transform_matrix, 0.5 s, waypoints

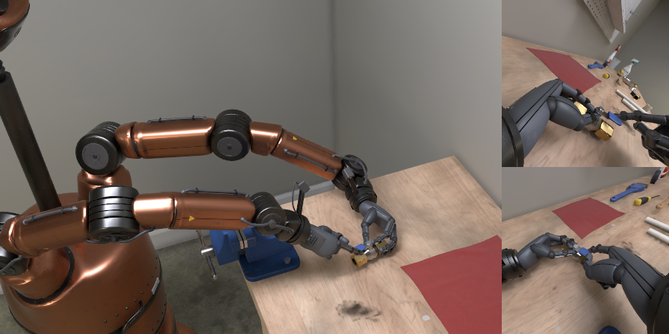R 633 192 56, -2 71 -70, 94 -23 -27, 0, tips 27 65 80, 24 100 98, 4 34 54, -8 32 49. L 710 231 37, 13 -98 -16, -99 -15 8, 11, tips 12 -22 104, 17 -35 98, 5 -57 106, -10 -63 103. Camera 1066 -770 1181, -42 64 -65, 88 47 -10
right matrix: 0.353 0.935 -0.023 0.633 0.663 -0.233 0.711 0.192 0.660 -0.266 -0.702 0.056; gripper: 0.000; thumb: 0.027 0.065 0.080; index: 0.024 0.100 0.098; middle: 0.004 0.034 0.054; ring: -0.008 0.032 0.049
left matrix: 0.104 -0.986 0.131 0.710 -0.146 -0.146 -0.979 0.231 0.984 0.083 -0.159 0.037; gripper: 0.011; thumb: 0.012 -0.022 0.104; index: 0.017 -0.035 0.098; middle: 0.005 -0.057 0.106; ring: -0.010 -0.063 0.103

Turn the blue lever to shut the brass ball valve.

right matrix: 0.370 0.929 -0.015 0.620 0.650 -0.247 0.719 0.210 0.664 -0.276 -0.695 0.057; index: 0.022 0.063 0.106; ring: -0.008 0.031 0.050
left matrix: 0.113 -0.982 0.154 0.716 -0.151 -0.171 -0.974 0.223 0.982 0.087 -0.168 0.034; gripper: 0.000; thumb: 0.018 -0.063 0.082; index: 0.017 -0.036 0.098; middle: 0.004 -0.042 0.099; ring: -0.010 -0.057 0.101
